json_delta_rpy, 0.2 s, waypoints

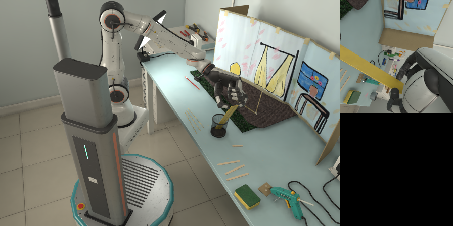R 129 -548 1001, -75 -43 -50, 50 -87 1, 13, tips 24 45 154, 24 94 156, 9 63 89, -14 61 80, -31 60 72. Camera -929 -662 1838, 71 28 -65, 38 -93 2

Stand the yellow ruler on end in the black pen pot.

{"arm": {"position": {"x": 0.0, "y": -0.1, "z": 0.2}, "grip": 0.08, "thumb": {"thumb_x": 0.0, "thumb_y": 0.5, "thumb_z": -0.5}, "index": {"index_x": 0.0, "index_y": -0.5, "index_z": -0.5}, "middle": {"middle_x": 0.0, "middle_y": 0.1, "middle_z": 0.0}, "ring": {"ring_x": -0.3, "ring_y": 0.4, "ring_z": -0.2}, "little": {"little_x": 0.8, "little_y": -0.4, "little_z": -0.3}}}
